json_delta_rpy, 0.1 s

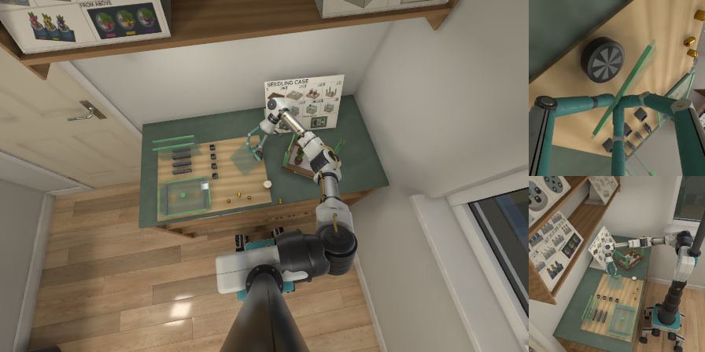R 597 -33 63, -34 62 -70, -34 62 71, 3, tips 0 -9 197, 5 5 196, -5 5 195. Base. Camera 38 -16 1105, 35 -6 -93, -17 -99 0

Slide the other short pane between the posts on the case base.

{"arm": {"position": {"x": -2.1, "y": 3.3, "z": 5.5}, "rotation": {"roll": -1.5, "pitch": -0.8, "yaw": 0.0}, "grip": 0.01}}
